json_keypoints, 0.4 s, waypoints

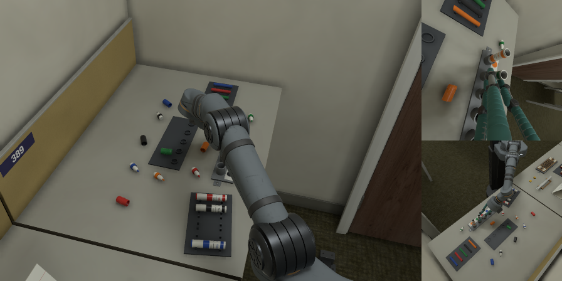R 645 -480 821, 0 -67 -74, 1 -74 67, 25. Base. Camera 71 421 1705, 44 -61 -66, -79 -61 3
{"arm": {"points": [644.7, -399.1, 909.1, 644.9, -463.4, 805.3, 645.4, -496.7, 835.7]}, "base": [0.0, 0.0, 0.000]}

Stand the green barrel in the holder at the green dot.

{"arm": {"points": [644.7, -399.2, 908.6, 644.9, -457.7, 799.5, 645.6, -502.4, 840.3]}}
